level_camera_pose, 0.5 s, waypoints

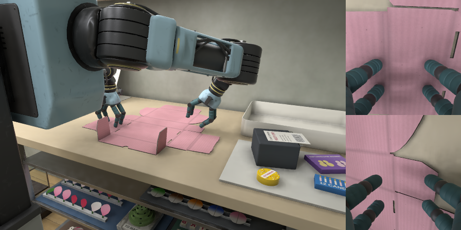R 101 325 897, -46 87 20, 79 50 -35, 50, tips 19 -33 131, 19 33 131, -19 33 131, -19 -34 131. L -259 356 935, 0 100 0, 92 0 -39, 50, tips 18 33 131, 19 -33 131, -19 -33 131, -19 33 131. Base. Camera 1223, 0 33 95, 100 -1 0
R525581474454587520579550465050t500500500i500500500m500500500r500500500 L435589484500600500592500461050t500500500i500500500m500500500r500500500 B500500500

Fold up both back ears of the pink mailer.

R528586472454586521578550464050 L435590484501600500592499461048t501500499i500501500r500498500
